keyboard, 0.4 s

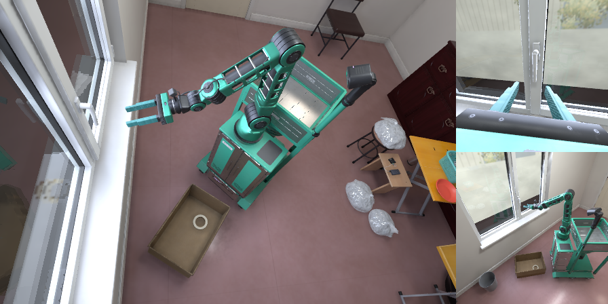R -187 885 595, -93 26 -26, -22 15 96, 70. Camera 1988, 21 86 47, 97 -24 0

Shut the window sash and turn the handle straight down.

> d14 r2 w3
